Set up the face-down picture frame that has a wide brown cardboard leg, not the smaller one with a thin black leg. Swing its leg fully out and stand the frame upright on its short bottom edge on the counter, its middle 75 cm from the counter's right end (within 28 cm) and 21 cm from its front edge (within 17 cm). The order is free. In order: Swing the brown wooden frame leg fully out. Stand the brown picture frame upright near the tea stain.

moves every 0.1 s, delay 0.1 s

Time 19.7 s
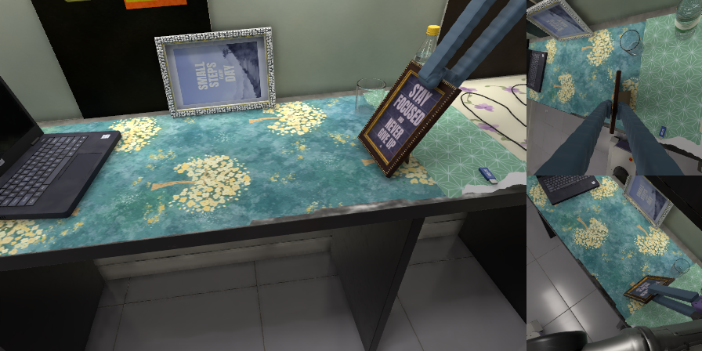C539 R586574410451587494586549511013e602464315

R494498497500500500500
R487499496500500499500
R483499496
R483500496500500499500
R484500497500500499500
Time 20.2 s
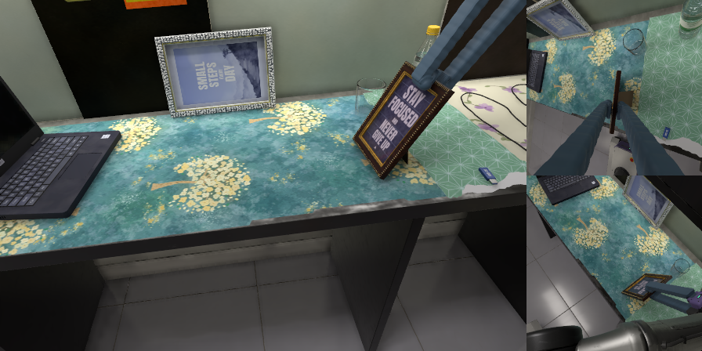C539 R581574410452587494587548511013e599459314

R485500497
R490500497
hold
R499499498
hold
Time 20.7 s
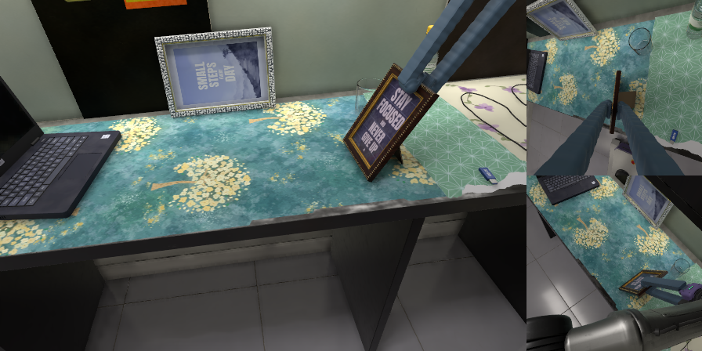C539 R575575409453588495587547511013e595454313

R500499498499499500540
R500499498499499500540
R500499499499500500540
R500499499499500500529
hold
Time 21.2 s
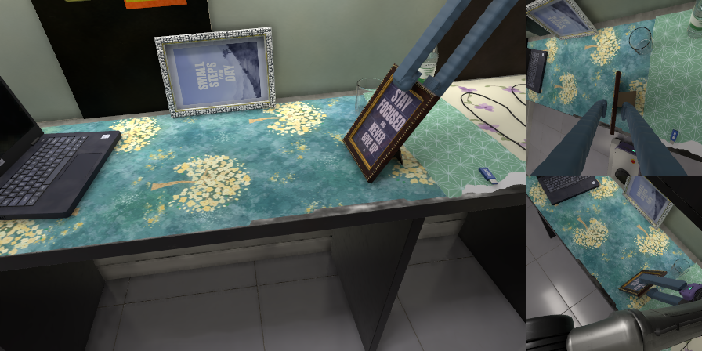C539 R575575409453588494587548511053e595455314

R500498499
R500496499500500500504
R503490500
R508484500500500500533
R513475500
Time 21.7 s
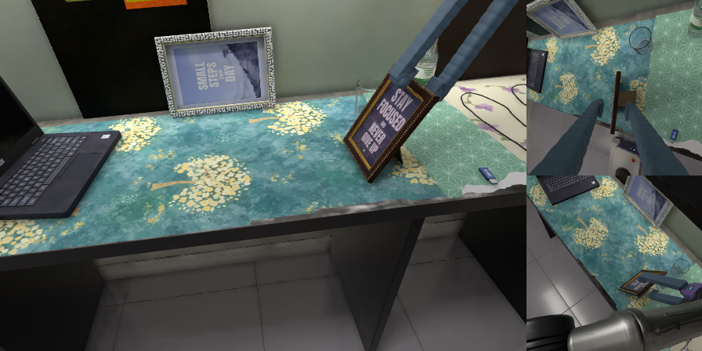C539 R576574409453588494587548511062e595455314

R516469501500500500540
R517467501500500500540
R515469501500500500540
R512475500500500500520
R507483499
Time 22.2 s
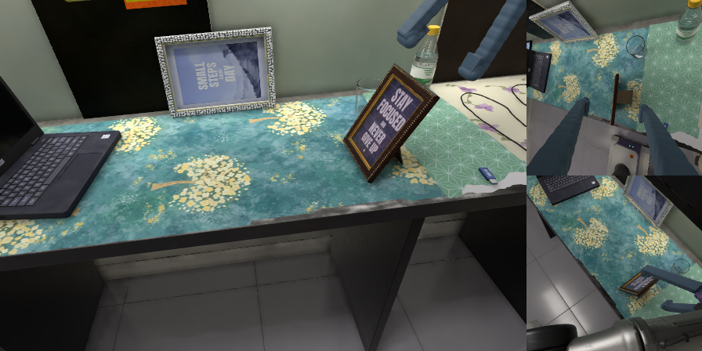C539 R584560410453588494588547511150e599456313

R503492499
R501497499
hold
hold
hold
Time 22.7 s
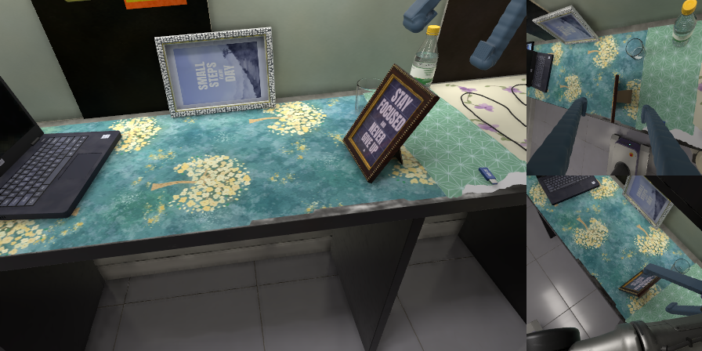C539 R586555410453588494588547511155e600458313

hold
hold
hold
hold
hold
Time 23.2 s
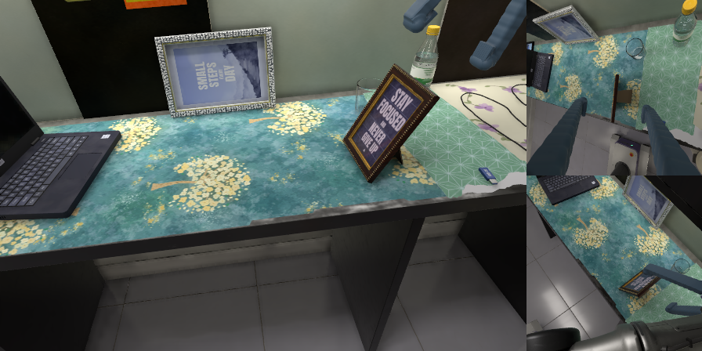C539 R586555410453588494588547511155e600458313

hold
hold
hold
hold
hold
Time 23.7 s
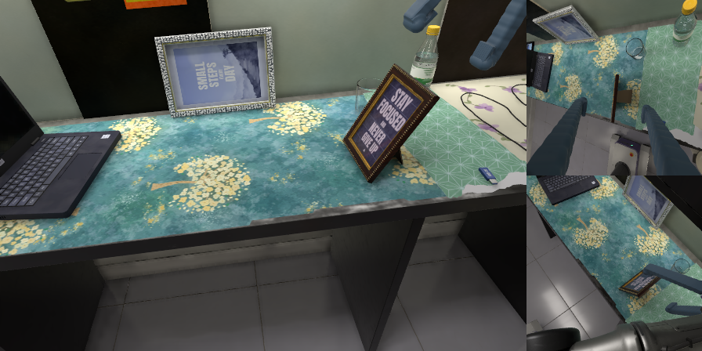C539 R586556410453588494588547511155e600458313

done
